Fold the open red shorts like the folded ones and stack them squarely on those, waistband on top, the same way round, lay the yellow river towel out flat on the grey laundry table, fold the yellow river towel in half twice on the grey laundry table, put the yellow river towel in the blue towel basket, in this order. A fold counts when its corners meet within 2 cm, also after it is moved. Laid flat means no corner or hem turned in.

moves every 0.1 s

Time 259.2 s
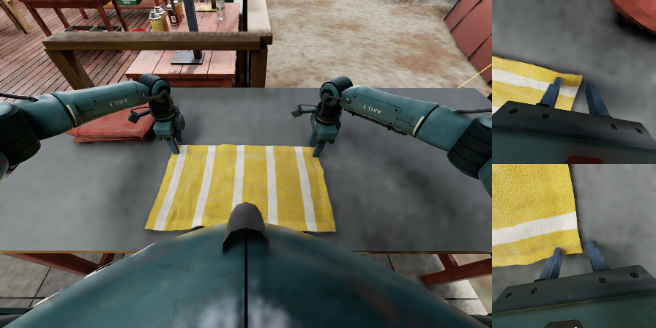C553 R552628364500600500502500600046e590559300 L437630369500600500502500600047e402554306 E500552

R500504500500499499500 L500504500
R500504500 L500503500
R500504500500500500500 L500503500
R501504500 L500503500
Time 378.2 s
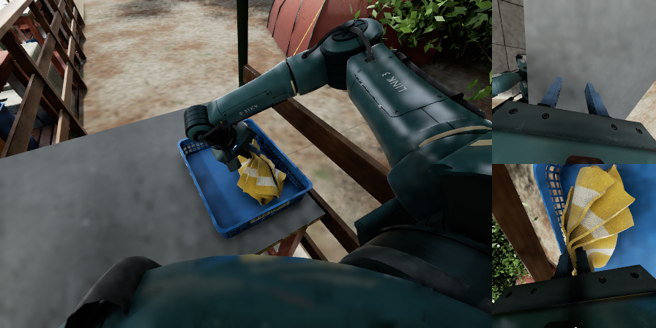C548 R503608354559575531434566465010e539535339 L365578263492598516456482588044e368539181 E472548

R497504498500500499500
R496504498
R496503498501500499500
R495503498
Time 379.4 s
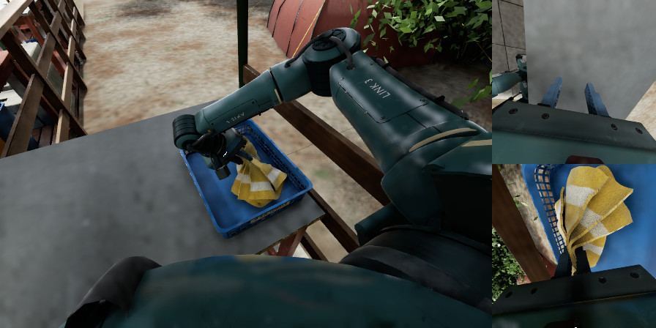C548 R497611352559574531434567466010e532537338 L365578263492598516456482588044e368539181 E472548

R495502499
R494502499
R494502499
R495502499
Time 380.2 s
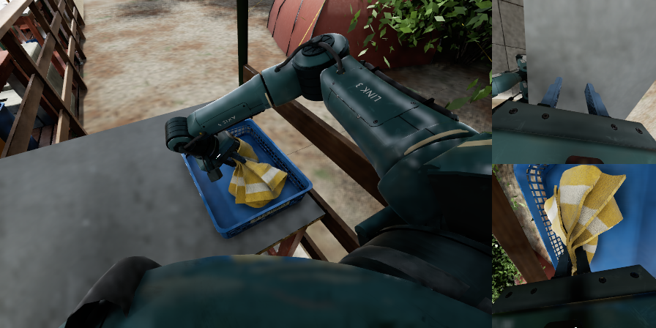C548 R493613351559575530433566465010e528539338 L365578263492598516456482588044e368539181 E472548

R495502500500500501500
R494502500
R494502501499500501500
R494503500
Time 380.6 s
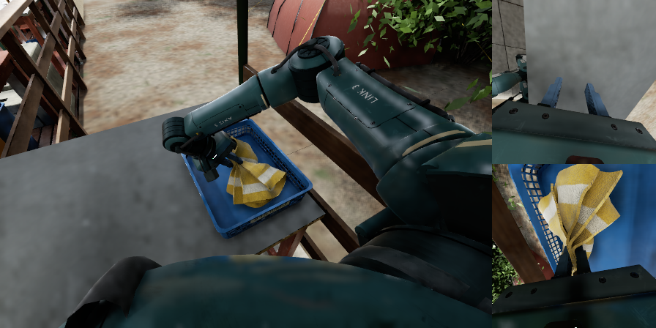C548 R490614352557576529432564464010e527540337 L365578263492598516456482588044e368539181 E472548

R495502500499500501500
R495502500
R494502501500500501500
R494502501500500501500
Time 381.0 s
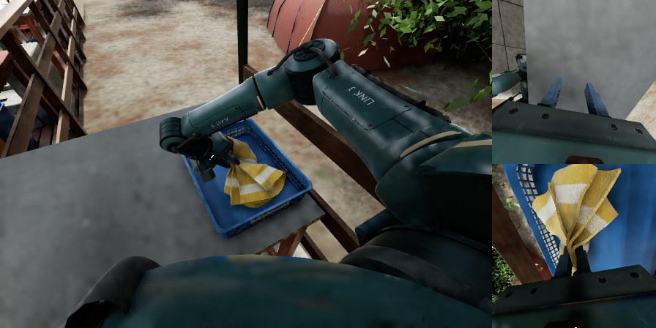C548 R488615352557577529432564464010e525541337 L365578263492598516456482588044e368539181 E472548

R494502502499500502500
R494502501
R495502501499500501500
R495502502499499502500
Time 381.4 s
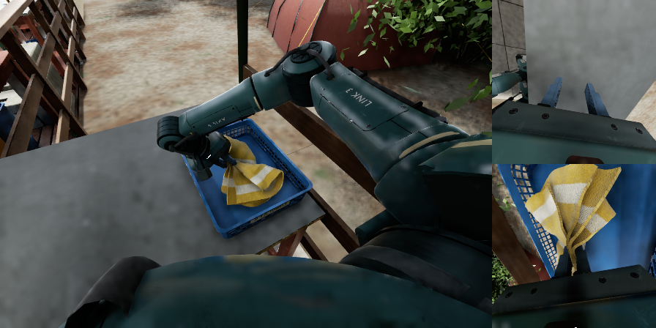C548 R486616352555579528430562463010e524542337 L365578263492598516456482588044e368539181 E472548

R495502502
R495502502499500502500
R494503502499500503500
R494503502499500503500
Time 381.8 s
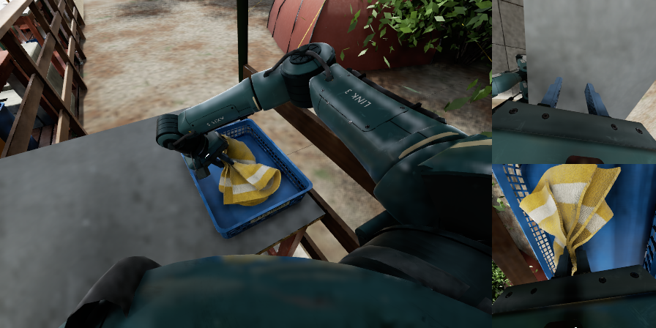C548 R483617353552581527428558462010e523542337 L365578263492598516456482588044e368539181 E472548

R495502502499500503500
R494502502498500503500
R494502503498500503500
R494502503
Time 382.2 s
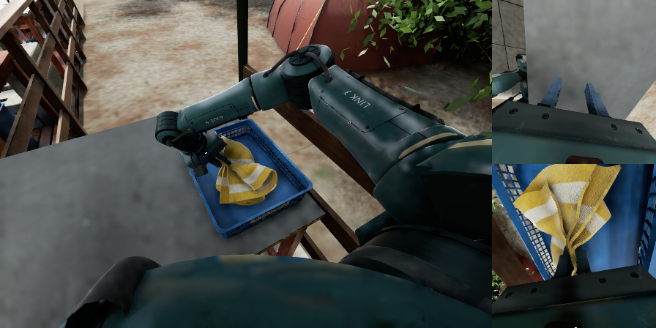C548 R481618354549584525426555461010e523543336 L365578263492598516456482588044e368539181 E472548

R495502503499500502500
R495502502498500503500
R496501503498500503500
R496501503499500503500
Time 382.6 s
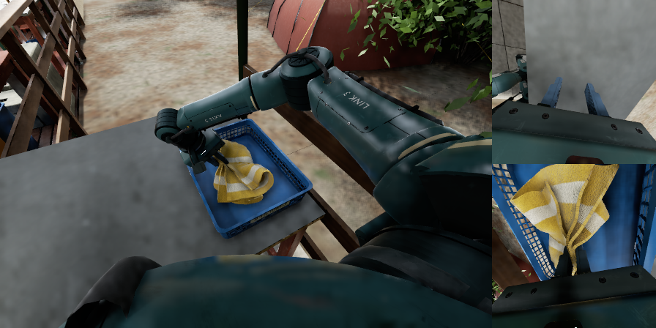C548 R479618355546586523424551460010e523543336 L365578263492598516456482588044e368539181 E472548

R496501503499500503500
hold
hold
hold
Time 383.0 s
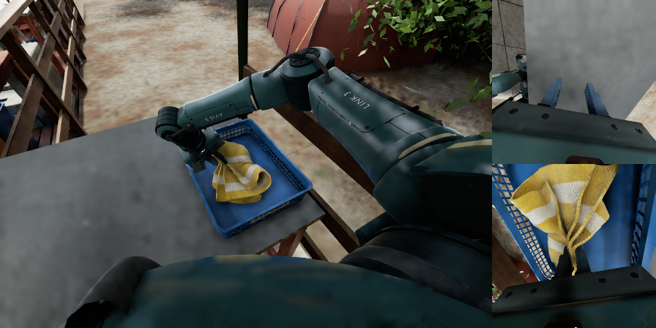C548 R478618356544587523423550460010e523543336 L365578263492598516456482588044e368539181 E472548

R500500500500500500522
hold
hold
hold
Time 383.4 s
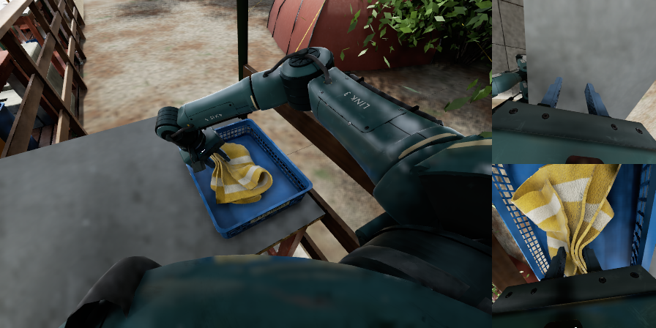C548 R478618356544587523423550460032e523543336 L365578263492598516456482588044e368539181 E472548

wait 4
R495498498
R490495495
R487493494
R488492494
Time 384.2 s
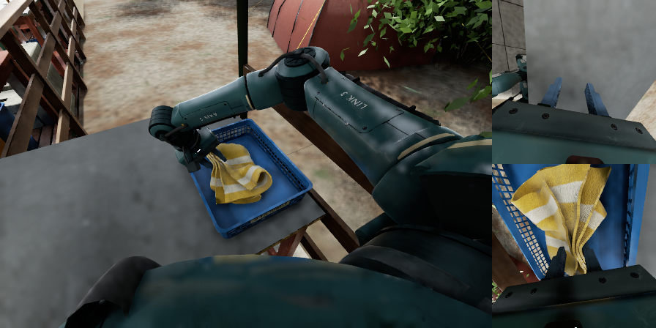C548 R475617355544587523423550460032e520543336 L365578263492598516456482588044e368539181 E472548

R490491494
R492490494499500502500
R494488494498500504500
R495487495497500506500
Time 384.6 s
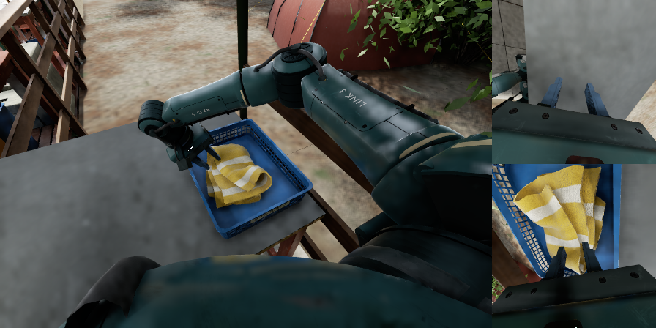C548 R471612352542588522422547459032e519541335 L365578263492598516456482588044e368539181 E472548

R496486496496500507500
R497485497496500508500
R499486497496500508500
R501486498495500508500
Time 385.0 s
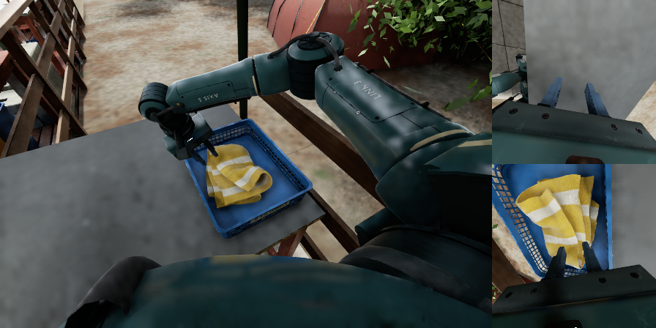C548 R470606350532593517417536457032e525538337 L365578263492598516456482588044e368539181 E472548

R502486498495500508500
R503487497496500508500
R506488496496500508500
R508489495496500507500
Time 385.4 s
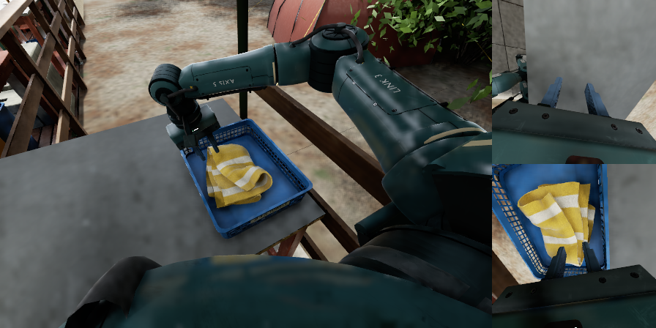C548 R471601349520597511414523455032e534536338 L365578263492598516456482588044e368539181 E472548

R509490495496500507500
R509490494496501507500
R509491494496501507500
R510492494496500506500
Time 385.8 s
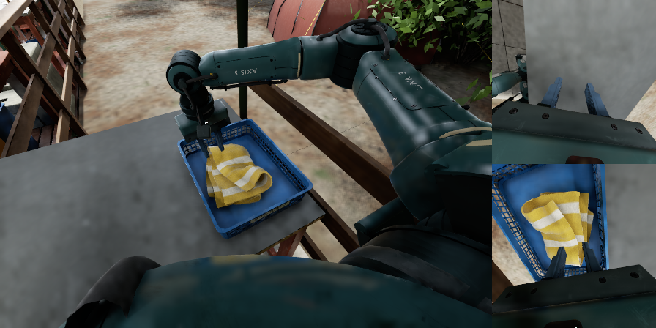C548 R475596346510599505412511454032e544535339 L365578263492598516456482588044e368539181 E472548

R511493494497500505500
R510494494497500505500
R509495495497500504500
R508496496498500503500
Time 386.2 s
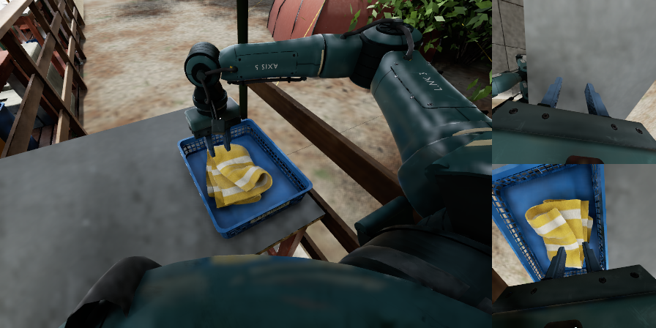C548 R479594344502600501411503454032e553535338 L365578263492598516456482588044e368539181 E472548

R504497498499500502500
R501499499
hold
hold
hold
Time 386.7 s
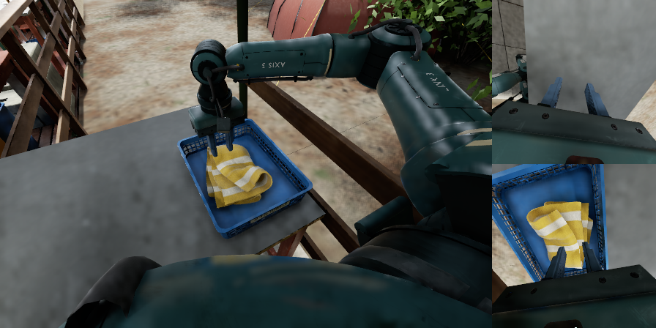C548 R480593343500600500411500454032e555535338 L365578263492598516456482588044e368539181 E472548

R500502499500504500507
R500503497500507501500
R499504496500510501500
R499505496501511501500
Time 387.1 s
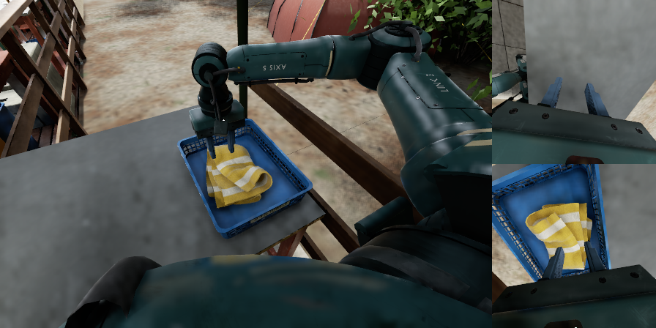C548 R480594342500600500407500462039e555536338 L365578263492598516456482588044e368539181 E472548

R499505496501513501500
R500505495500514501500
R499506494500515502500
R499507494501516502500
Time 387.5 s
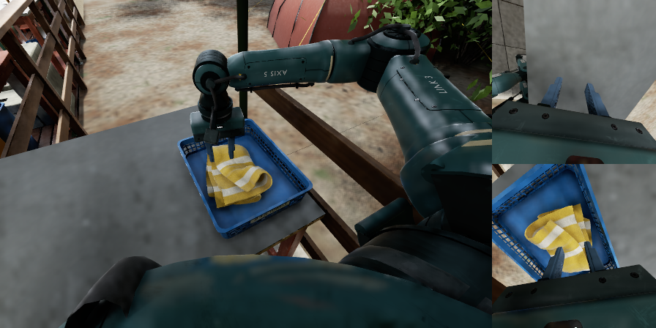C548 R480596340498600501402498481039e556537338 L365578263492598516456482588044e368539181 E472548

R499507494501517501500
R499507494501517501500e500498500
R498507493501518502500e500499500
R498507493501519502500
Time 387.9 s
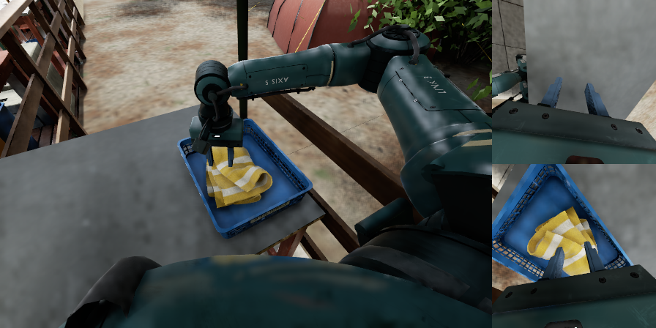C548 R479599338496600504400496507039e556537338 L365578263492598516456483588044e368539181 E472548

R499508493500519502500
R499508493500519502500
R499507493501520502500
R499508492501520502500
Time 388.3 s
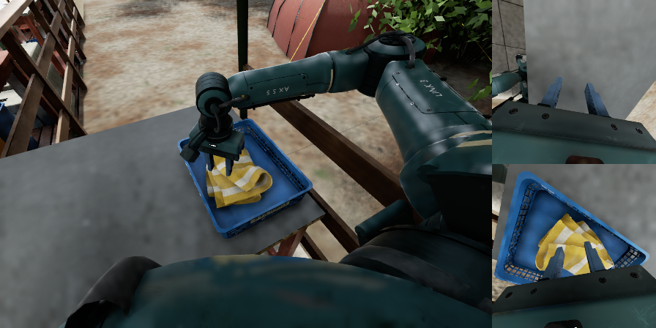C548 R479603334495600505407493535039e556539338 L365578263492598516456482588044e368539181 E472548

R498508492501520502500
R498508493500520502500
R498507493500520502500
R499508493501519501500
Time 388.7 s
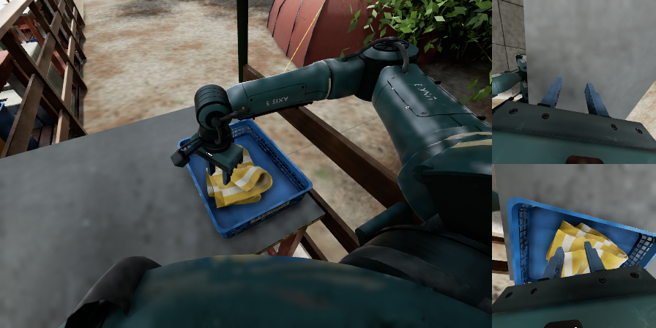C548 R478606331494600508421491561039e555541338 L365578263492598516456482588044e368539181 E472548

R499508493501518501500
R499507493501518502500
R499506493500517502500e495502500
R499507494500516501500
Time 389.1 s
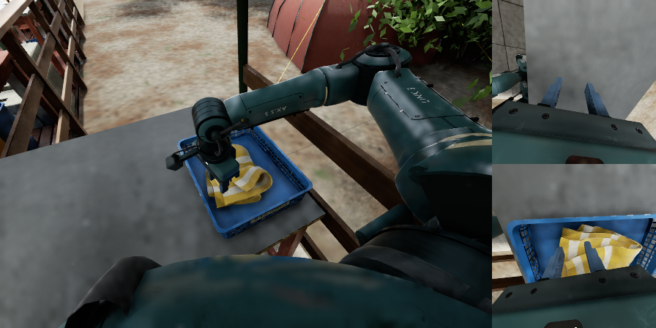C548 R477609328494599510440489579039e553543338 L365578263492598516456482588044e368539181 E472548

R499506495501515501500
R499506495501514501500
R499505495500513502500
R499505495500512502500
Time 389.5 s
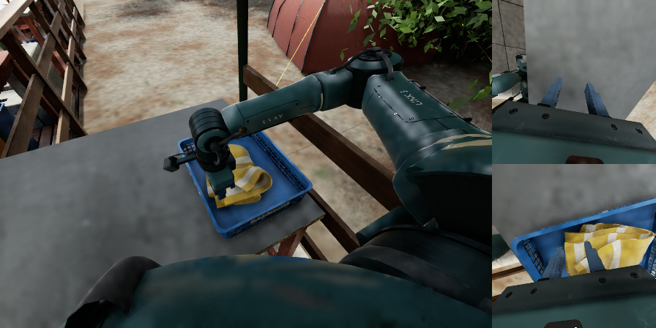C548 R477612327495599512456487589039e551545338 L365578263492598516456482588044e368539181 E472548

R499504496501511501500
R499503497501509500500
R500502498500505500500
hold
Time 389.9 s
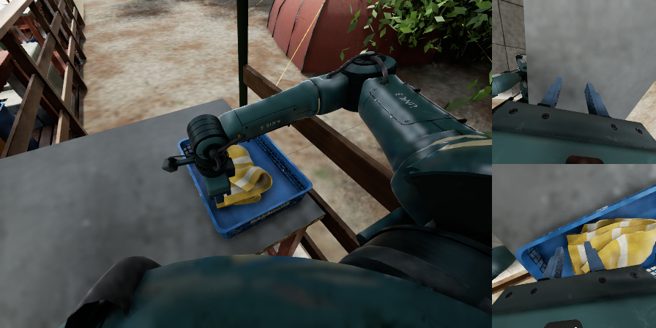C548 R477614325496599513470486594039e550546338 L365578263492598516456482588044e368539181 E472548

hold
hold
R500501500
R500503500
R500505500
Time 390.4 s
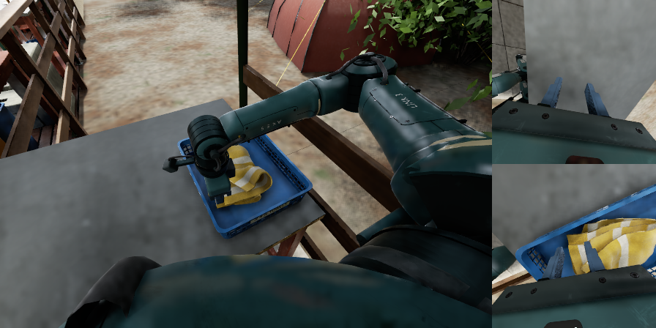C548 R477614325496599513470486594039e550547338 L365578263492598516456482588044e368539181 E472548

R500506500
R500506500
R500506500
R500506500
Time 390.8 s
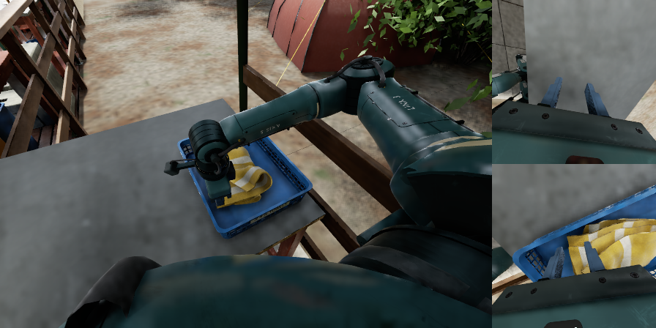C548 R477617325496599513470486594039e550548338 L365578263492598516456482588044e368539181 E472548

R500506500
R500506500
R500506500
R500506500
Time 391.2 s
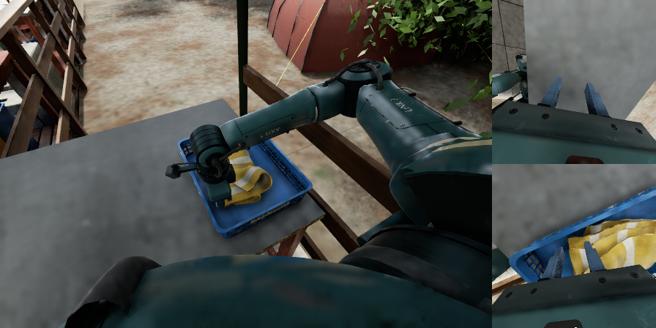C548 R477619325496599513470486594039e550549338 L365578263492598516456482588044e368539181 E472548

R500506500
R500506500
R500506501
R500505501
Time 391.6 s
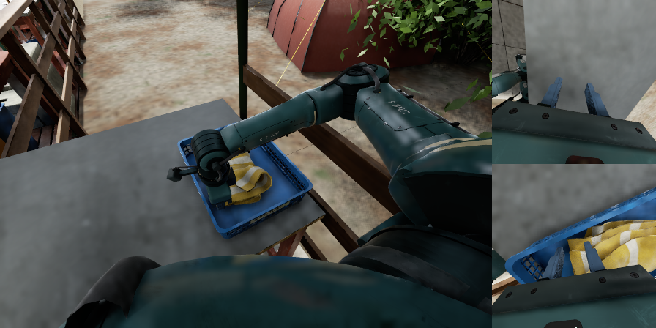C548 R477622325496599513470486594039e549551338 L365578263492598516456482588044e368539181 E472548

R500505501
R500506500
R500506500
R500506501
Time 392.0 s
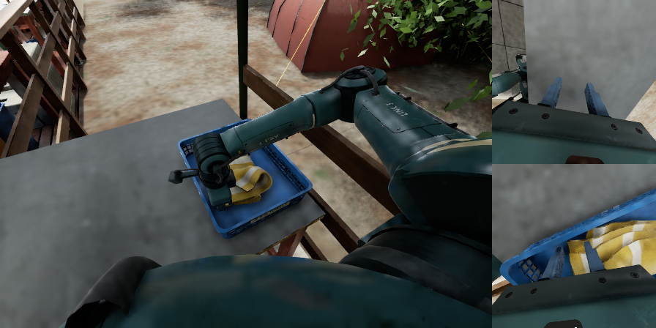C548 R477624325496599513470486594039e549552338 L365578263492598516456482588044e368539181 E472548

R500506501
R500506501
R499506501
R499505501
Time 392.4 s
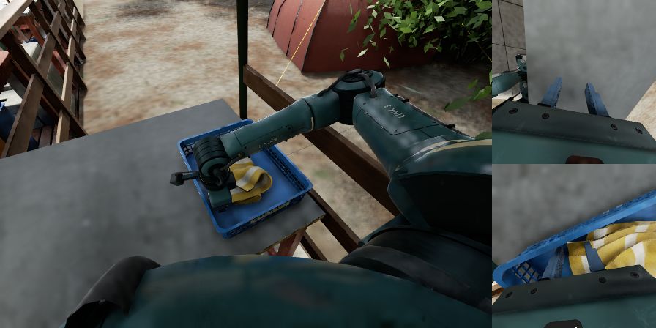C548 R476627326496599513470486594039e549553338 L365578263492598516456482588044e368539181 E472548

R500504500
R500503500
R500503500
R500504501
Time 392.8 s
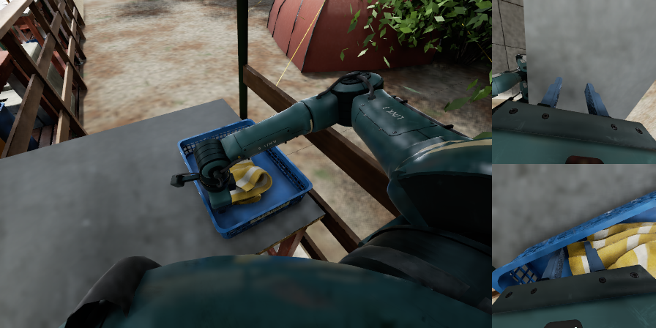C548 R476628326496599513470486594039e549554337 L365578263492598516456482588044e368539181 E472548

R500504501
R500503500
R500503500
R500504501
